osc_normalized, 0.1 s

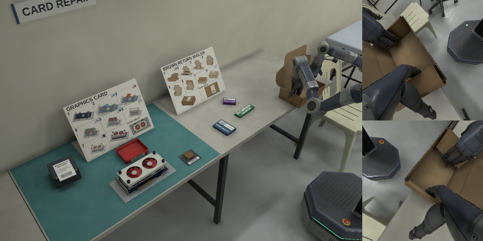R 529 -166 851, -1 -50 -87, 1 87 -50, 96, tips 15 -12 123, 21 106 124, 4 107 125, -12 107 122, -28 105 102. L 515 109 850, -1 50 -87, -2 87 50, 96, tips 15 13 123, 21 -106 124, 4 -107 125, -13 -106 122, -28 -104 102. Base. Camera -289 1687 1988, 60 -50 -63, -64 -77 0

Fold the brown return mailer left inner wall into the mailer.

[0.000, 0.000, 0.000, 0.000, 0.000, 0.000, -1.00, 0.000, 0.000, 0.000, 0.000, 0.000, 0.000, 0.000, 0.000, 0.000, 0.000, 0.000, 0.000, 0.000, 0.000, 0.000, 0.000, 0.000, 0.000, 0.000, 0.000, 0.000, -1.00, 0.000, 0.000, 0.000, 0.007, -0.005, -0.002, 0.000, 0.000, 0.000, 0.000, 0.000, 0.000, 0.000, 0.000, 0.000, 0.000, 0.000, 0.000]
